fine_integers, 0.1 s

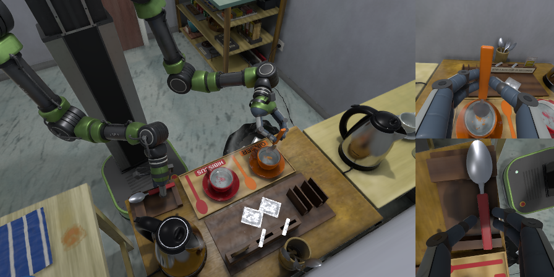R 447 -2 36, -4 -17 -98, -98 18 1, 25, tips 0 -21 146, 12 20 146, -12 20 147. L 579 403 201, 92 -18 -34, -19 -98 0, 11, tips 0 14 145, 12 -15 147, -12 -15 147. Base. Camera 895 -50 865, -52 30 -80, 53 85 -3
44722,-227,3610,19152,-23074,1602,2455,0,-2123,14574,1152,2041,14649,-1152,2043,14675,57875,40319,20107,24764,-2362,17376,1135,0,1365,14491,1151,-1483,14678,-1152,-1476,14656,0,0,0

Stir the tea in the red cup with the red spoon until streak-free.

44777,-223,3429,19172,-23079,1604,2537,0,-2174,14591,1151,2089,14631,-1151,2088,14689,57866,40321,20099,24762,-2363,17378,0,0,-143,13818,1152,-11,14091,-1151,-106,14083,-2,-9,-1
